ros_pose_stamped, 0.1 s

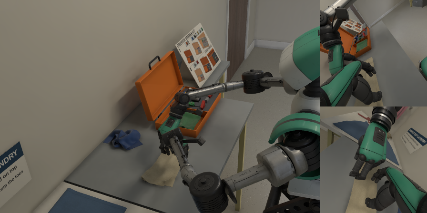R 566 -11 879, 0 -1 -100, 25 97 -1, 52, tips 15 13 124, 23 80 125, 6 80 125, -10 40 66, -21 39 60. L 489 49 876, -1 0 -100, -25 97 0, 52, tips 15 -13 124, 24 -80 125, 6 -80 125, -10 -40 66, -21 -39 60. Base. Camera 19 1115 1838, 40 -76 -51, -90 -43 -6
right_pose: {position: {x: 0.5659, y: -0.0105, z: 0.8787}, orientation: {x: 0.124, y: 0.992, z: -0.003, w: 0.001}}
right_gripper: {position: 0.0519}
right_thumb: {thumb_x: 0.0147, thumb_y: 0.0132, thumb_z: 0.1244}
right_index: {index_x: 0.0234, index_y: 0.0799, index_z: 0.1251}
right_middle: {middle_x: 0.0063, middle_y: 0.0802, middle_z: 0.1254}
right_ring: {ring_x: -0.0098, ring_y: 0.0403, ring_z: 0.0660}
right_little: {little_x: -0.0211, little_y: 0.0387, little_z: 0.0600}
left_pose: {position: {x: 0.4894, y: 0.0487, z: 0.8761}, orientation: {x: 0.125, y: -0.992, z: 0.001, w: 0.005}}
left_gripper: {position: 0.0520}
left_thumb: {thumb_x: 0.0154, thumb_y: -0.0132, thumb_z: 0.1242}
left_index: {index_x: 0.0235, index_y: -0.0802, index_z: 0.1254}
left_middle: {middle_x: 0.0064, middle_y: -0.0803, middle_z: 0.1252}
left_ring: {ring_x: -0.0097, ring_y: -0.0400, ring_z: 0.0659}
left_little: {little_x: -0.0214, little_y: -0.0393, little_z: 0.0597}
base: {forward: 0.0000, left: 0.0000, turn_left: 0.000}

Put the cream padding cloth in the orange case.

right_pose: {position: {x: 0.5525, y: 0.0033, z: 0.8752}, orientation: {x: 0.050, y: 0.999, z: -0.003, w: 0.000}}
right_gripper: {position: 0.0522}
right_thumb: {thumb_x: 0.0148, thumb_y: 0.0129, thumb_z: 0.1244}
right_index: {index_x: 0.0234, index_y: 0.0801, index_z: 0.1251}
right_middle: {middle_x: 0.0063, middle_y: 0.0803, middle_z: 0.1254}
right_ring: {ring_x: -0.0100, ring_y: 0.0405, ring_z: 0.0652}
right_little: {little_x: -0.0212, little_y: 0.0391, little_z: 0.0596}
left_pose: {position: {x: 0.4714, y: 0.0296, z: 0.8729}, orientation: {x: 0.051, y: -0.999, z: 0.001, w: 0.005}}
left_gripper: {position: 0.0523}
left_thumb: {thumb_x: 0.0155, thumb_y: -0.0130, thumb_z: 0.1242}
left_index: {index_x: 0.0235, index_y: -0.0801, index_z: 0.1254}
left_middle: {middle_x: 0.0064, middle_y: -0.0804, middle_z: 0.1252}
left_ring: {ring_x: -0.0098, ring_y: -0.0399, ring_z: 0.0659}
left_little: {little_x: -0.0209, little_y: -0.0395, little_z: 0.0591}
base: {forward: 0.0001, left: 0.0000, turn_left: 0.000}
